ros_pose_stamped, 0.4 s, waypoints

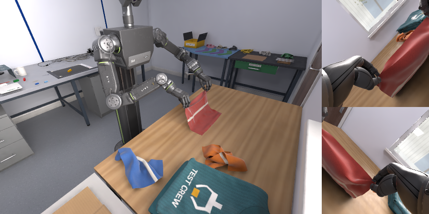R 506 -28 941, 31 5 -95, 93 17 31, 0, tips 14 37 102, 17 48 105, 3 49 105, -11 44 103, -23 45 92. L 505 231 940, 31 -5 -95, -93 20 -31, 0, tips 15 -36 102, 18 -49 105, 3 -48 105, -10 -43 102, -23 -45 91. Base. Camera 886 -680 1412, -55 63 -54, 76 64 -3
right_pose: {position: {x: 0.5056, y: -0.0276, z: 0.9411}, orientation: {x: 0.632, y: 0.759, z: 0.121, w: 0.102}}
right_gripper: {position: 0.0000}
right_thumb: {thumb_x: 0.0142, thumb_y: 0.0372, thumb_z: 0.1022}
right_index: {index_x: 0.0168, index_y: 0.0484, index_z: 0.1054}
right_middle: {middle_x: 0.0030, middle_y: 0.0492, middle_z: 0.1048}
right_ring: {ring_x: -0.0109, ring_y: 0.0435, ring_z: 0.1025}
right_little: {little_x: -0.0232, little_y: 0.0451, little_z: 0.0915}
left_pose: {position: {x: 0.5050, y: 0.2307, z: 0.9403}, orientation: {x: -0.619, y: 0.769, z: -0.119, w: 0.105}}
left_gripper: {position: 0.0000}
left_thumb: {thumb_x: 0.0147, thumb_y: -0.0363, thumb_z: 0.1024}
left_index: {index_x: 0.0176, index_y: -0.0491, index_z: 0.1052}
left_middle: {middle_x: 0.0033, middle_y: -0.0478, middle_z: 0.1047}
left_ring: {ring_x: -0.0104, ring_y: -0.0433, ring_z: 0.1024}
left_little: {little_x: -0.0232, little_y: -0.0453, little_z: 0.0915}
base: {forward: 0.0000, left: 0.0000, turn_left: 0.000}

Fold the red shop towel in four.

right_pose: {position: {x: 0.4773, y: -0.0274, z: 0.9129}, orientation: {x: 0.635, y: 0.762, z: 0.094, w: 0.079}}
right_thumb: {thumb_x: 0.0148, thumb_y: 0.0472, thumb_z: 0.0976}
right_index: {index_x: 0.0166, index_y: 0.0391, index_z: 0.1019}
right_middle: {middle_x: 0.0033, middle_y: 0.0445, middle_z: 0.1029}
right_little: {little_x: -0.0232, little_y: 0.0450, little_z: 0.0915}
left_pose: {position: {x: 0.4768, y: 0.2307, z: 0.9124}, orientation: {x: -0.622, y: 0.773, z: -0.093, w: 0.082}}
left_thumb: {thumb_x: 0.0143, thumb_y: -0.0471, thumb_z: 0.0979}
left_index: {index_x: 0.0170, index_y: -0.0399, index_z: 0.1018}
left_middle: {middle_x: 0.0037, middle_y: -0.0433, middle_z: 0.1028}
left_ring: {ring_x: -0.0104, ring_y: -0.0444, ring_z: 0.1024}
left_little: {little_x: -0.0232, little_y: -0.0462, little_z: 0.0915}
base: {forward: -0.0003, left: 0.0003, turn_left: 0.000}
